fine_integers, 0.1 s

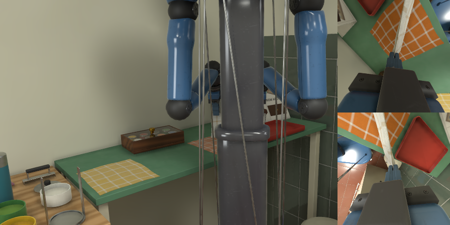R 351 -74 160, 30 -1 -95, 95 -5 30, 2. L 363 129 161, 29 -2 -96, -96 5 -29, 2. Base. Camera -1235 -25 537, 95 23 -22, 22 -97 -6
35090,-7401,15995,21105,19990,3084,233,36334,12931,16118,-20086,21262,-3186,232,0,0,0

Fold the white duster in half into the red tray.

35072,-7320,16011,21105,19969,3061,0,36307,13050,16114,-20076,21272,-3203,0,29,-80,-134
